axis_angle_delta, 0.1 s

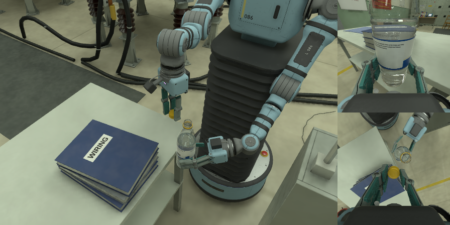R 549 -87 260, -1 2 -100, 44 90 1, 30. L 541 -45 58, 56 -80 -21, -82 -58 0, 62. Camera 1038 209 804, -61 -39 -69, -54 84 0

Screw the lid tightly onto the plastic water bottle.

right position: -0.9 3.6 0.8; rotation: -0.07 -0.06 1.00 10.5; gripper: 2.1
left position: 0.0 0.0 0.1; rotation: 0.87 -0.33 -0.35 0.1; gripper: 5.0
